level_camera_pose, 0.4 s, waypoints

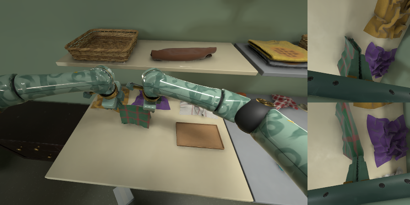R -28 425 387, -14 93 35, 8 -34 94, 2. L -166 424 398, 4 94 35, 9 -35 93, 3. Base. Head 6 46. Camera 1407, 0 72 70, 100 0 0
R493606347486593535508466594002 L459606350504594535509465593003 B500500500 E500500

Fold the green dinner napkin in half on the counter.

R493610343486593533508468594002 L459610346503595532509468594003
